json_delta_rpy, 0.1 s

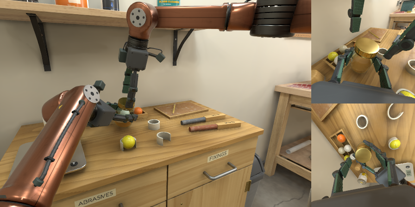R 740 91 144, 32 11 -94, -94 17 -30, 90. L 768 92 72, 55 -77 -33, -83 -45 -34, 67. Camera 149 270 303, 86 -42 -29, -44 -90 0

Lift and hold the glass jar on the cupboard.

{"right": {"position": {"x": 0.4, "y": 0.1, "z": -3.0}}, "left": {"grip": 0.42}}
